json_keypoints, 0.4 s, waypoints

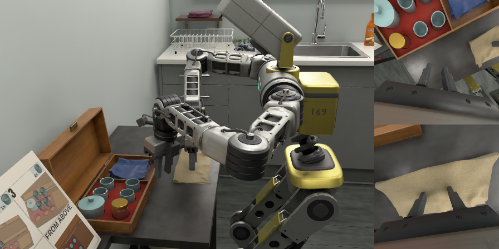R 335 -3 794, 0 0 -100, 1 -100 0, 52. L 388 274 913, 13 -11 -98, -64 -77 0, 26. Base. Camera 178 1212 1452, 13 -91 -38, -99 -13 -3
{"right": {"points": [335.1, -2.5, 914.0, 334.7, 33.5, 794.0, 335.7, -38.5, 794.0]}, "left": {"points": [372.0, 287.4, 1031.5, 373.5, 256.2, 913.4, 402.9, 291.1, 913.3]}, "base": [0.0, 0.0, 0.000]}

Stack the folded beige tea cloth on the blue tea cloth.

{"right": {"points": [335.1, -2.5, 911.0, 334.7, 32.0, 791.0, 335.7, -37.0, 791.0]}, "left": {"points": [372.3, 287.5, 1031.2, 373.8, 256.3, 913.1, 403.1, 291.2, 913.0]}, "base": [0.1, 0.0, 0.000]}
